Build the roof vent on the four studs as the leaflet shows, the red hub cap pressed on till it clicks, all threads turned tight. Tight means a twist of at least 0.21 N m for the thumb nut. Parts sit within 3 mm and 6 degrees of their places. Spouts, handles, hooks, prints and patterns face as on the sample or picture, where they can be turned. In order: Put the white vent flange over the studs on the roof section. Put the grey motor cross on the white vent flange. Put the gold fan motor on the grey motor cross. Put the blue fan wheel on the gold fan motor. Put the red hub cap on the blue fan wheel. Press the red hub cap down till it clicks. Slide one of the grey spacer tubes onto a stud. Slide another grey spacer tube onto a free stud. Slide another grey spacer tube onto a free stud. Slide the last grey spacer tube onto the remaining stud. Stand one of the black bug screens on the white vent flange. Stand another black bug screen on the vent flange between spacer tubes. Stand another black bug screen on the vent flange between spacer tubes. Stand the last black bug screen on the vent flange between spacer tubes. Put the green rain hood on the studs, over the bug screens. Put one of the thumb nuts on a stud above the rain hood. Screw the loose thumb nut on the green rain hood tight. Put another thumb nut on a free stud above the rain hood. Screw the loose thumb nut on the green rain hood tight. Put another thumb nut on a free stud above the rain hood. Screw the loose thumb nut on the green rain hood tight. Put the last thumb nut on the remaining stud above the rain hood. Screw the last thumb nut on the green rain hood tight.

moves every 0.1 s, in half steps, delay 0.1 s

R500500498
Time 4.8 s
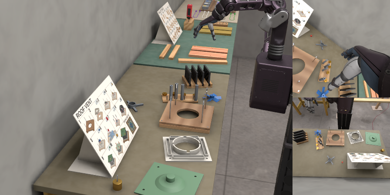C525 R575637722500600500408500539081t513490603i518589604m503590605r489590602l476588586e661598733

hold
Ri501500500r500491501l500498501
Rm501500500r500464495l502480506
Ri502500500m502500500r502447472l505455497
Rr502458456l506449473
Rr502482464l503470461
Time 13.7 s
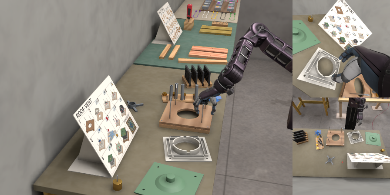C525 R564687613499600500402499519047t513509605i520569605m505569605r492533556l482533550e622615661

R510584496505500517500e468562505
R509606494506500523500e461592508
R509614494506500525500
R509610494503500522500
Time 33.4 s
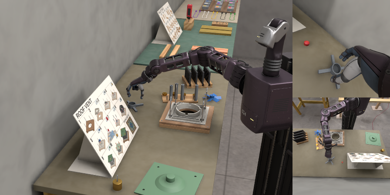C525 R487718717498600499405498532056t513505605i520573605m505574605r492533556l482533550e575655703

R488534514502506500500
R498520500
hold
R501500496502500500500
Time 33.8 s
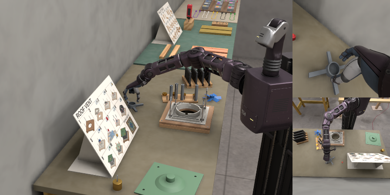C525 R484726723500600499407500537056t513505605i520573605m505574605r492533556l482533550e565656698

hold
hold
hold
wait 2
R501496496
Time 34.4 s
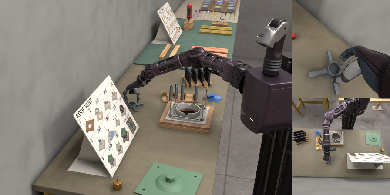C525 R484726723500600500407500537056t513505605i520573605m505574605r492533556l482533550e565656698

R503496495
hold
hold
R502498498
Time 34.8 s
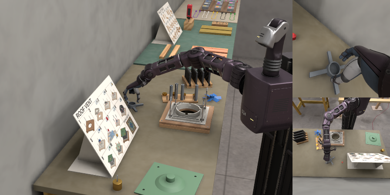C525 R484726723500600500407500537056t513505605i520573605m505574605r492533556l482533550e566656698

hold
R502502498
R501508496
R503516493
R503524493
R503526495
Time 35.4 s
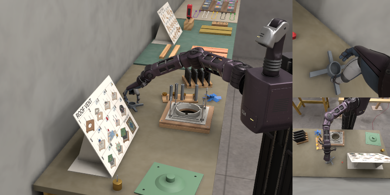C525 R484727722500600500407500537056t513505605i520573605m505574605r492533556l482533550e565656698

R501522496
R501514496
hold
R502500498
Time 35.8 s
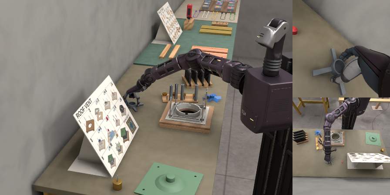C525 R484732722500600500407500537056t513505605i520573605m505574605r492533556l482533550e563658697

hold
hold
Rt500505500i498494500m498494500
Rt501512500i498489500m498490500
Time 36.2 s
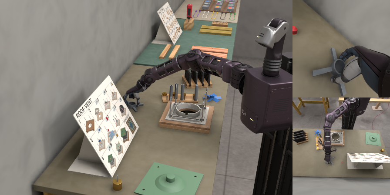C525 R484732722500600500407500537055t513505605i520573605m505573605r492533556l482533550e563658697

Ri498489500m499490500
Rm500493500
Rt501508499i499493500m500494500
Rt502513498i500491499m500492499
